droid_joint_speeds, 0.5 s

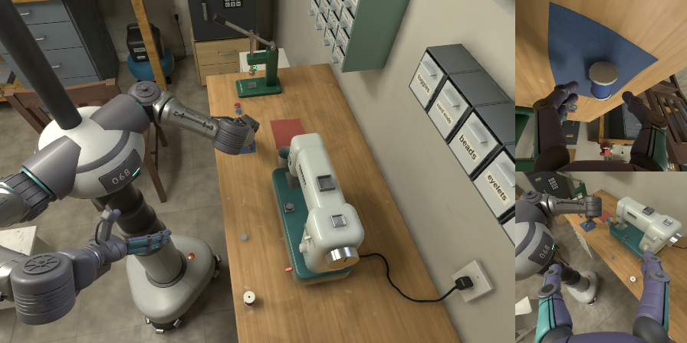R joints 144 28 39 63 13 -91 11, 348 -103 502, -17 80 -57, 98 18 -3, 83, tips 0 -50 96, 8 49 97, -8 49 97. L joints 81 12 -48 98 77 -31 -35, 104 456 42, -44 24 -87, -48 -88 0, 47, tips 0 29 96, 8 -29 97, -8 -30 97. Torso joints 363. Camera 647 -192 997, -34 48 -81, 82 58 0

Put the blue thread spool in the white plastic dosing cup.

[0.00, 0.00, 0.00, 0.01, 0.00, 0.00, 0.00, 0.00, 0.000, 0.000, 0.000, 0.000, 0.000, 0.000, 0.000, 0.000, 0.000, -0.13, 0.02, 0.07, -0.14, 0.02, 0.04, 0.05, 0.59, 0.000, -0.009, 0.000, 0.000, 0.016, 0.000, 0.000, 0.016, 0.000, 0.001]
